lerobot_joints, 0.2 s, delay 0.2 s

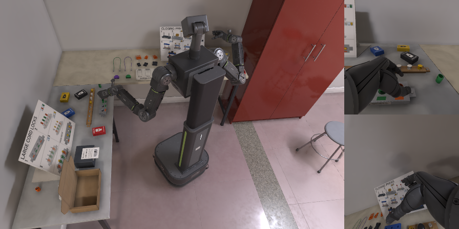R joints -29 34 72 128 90 -64 55, 347 -460 366, 66 67 -32, 71 -70 1, 81, tips 13 -10 103, 18 89 104, 3 90 105, -11 90 102, -24 88 86. L joints -4 19 18 100 -5 -53 86, 504 467 57, 66 -12 -74, -18 -98 0, 19, tips 13 -17 105, 13 -61 105, 5 -36 62, -9 -34 56, -18 -34 49. Torso joints 794. Base. Camera -775 792 1309, 50 -40 -77, -57 -82 6
{"right_j1.pos": -29.4, "right_j2.pos": 34.2, "right_j3.pos": 71.6, "right_j4.pos": 127.7, "right_j5.pos": 90.4, "right_j6.pos": -63.9, "right_j7.pos": 54.6, "right_grip.pos": 100, "right_thumb_x.pos": 12.5, "right_thumb_y.pos": -10.4, "right_thumb_z.pos": 103.3, "right_index_x.pos": 17.8, "right_index_y.pos": 89.0, "right_index_z.pos": 104.3, "right_middle_x.pos": 3.3, "right_middle_y.pos": 89.6, "right_middle_z.pos": 105.3, "right_ring_x.pos": -10.6, "right_ring_y.pos": 89.9, "right_ring_z.pos": 102.2, "right_little_x.pos": -23.6, "right_little_y.pos": 87.8, "right_little_z.pos": 85.8, "left_j1.pos": -3.6, "left_j2.pos": 18.5, "left_j3.pos": 18.2, "left_j4.pos": 100.3, "left_j5.pos": -5.1, "left_j6.pos": -53.0, "left_j7.pos": 86.1, "left_grip.pos": 23, "left_thumb_x.pos": 13.0, "left_thumb_y.pos": -17.4, "left_thumb_z.pos": 104.8, "left_index_x.pos": 12.5, "left_index_y.pos": -61.2, "left_index_z.pos": 105.3, "left_middle_x.pos": 5.2, "left_middle_y.pos": -36.3, "left_middle_z.pos": 62.0, "left_ring_x.pos": -8.6, "left_ring_y.pos": -33.8, "left_ring_z.pos": 55.5, "left_little_x.pos": -18.4, "left_little_y.pos": -33.5, "left_little_z.pos": 49.0, "t1.pos": 794.5, "forward.pos": 0.0, "left.pos": 0.0, "turn_left.pos": 0.0}

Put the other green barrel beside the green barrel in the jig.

{"right_j1.pos": -29.3, "right_j2.pos": 34.2, "right_j3.pos": 71.7, "right_j4.pos": 127.6, "right_j5.pos": 90.5, "right_j6.pos": -63.9, "right_j7.pos": 54.6, "right_grip.pos": 100, "right_thumb_x.pos": 12.5, "right_thumb_y.pos": -10.3, "right_thumb_z.pos": 103.3, "right_index_x.pos": 17.8, "right_index_y.pos": 89.0, "right_index_z.pos": 104.3, "right_middle_x.pos": 3.3, "right_middle_y.pos": 89.6, "right_middle_z.pos": 105.3, "right_ring_x.pos": -10.6, "right_ring_y.pos": 89.9, "right_ring_z.pos": 102.2, "right_little_x.pos": -23.7, "right_little_y.pos": 87.8, "right_little_z.pos": 85.8, "left_j1.pos": 14.6, "left_j2.pos": 10.3, "left_j3.pos": 9.2, "left_j4.pos": 86.7, "left_j5.pos": -33.0, "left_j6.pos": -67.3, "left_j7.pos": 108.6, "left_grip.pos": 24, "left_thumb_x.pos": 13.2, "left_thumb_y.pos": -16.8, "left_thumb_z.pos": 104.8, "left_index_x.pos": 12.4, "left_index_y.pos": -60.9, "left_index_z.pos": 105.3, "left_middle_x.pos": 4.8, "left_middle_y.pos": -36.6, "left_middle_z.pos": 61.7, "left_ring_x.pos": -8.7, "left_ring_y.pos": -33.7, "left_ring_z.pos": 55.4, "left_little_x.pos": -18.1, "left_little_y.pos": -33.6, "left_little_z.pos": 48.8, "t1.pos": 794.2, "forward.pos": 0.1, "left.pos": 0.1, "turn_left.pos": 0.0}
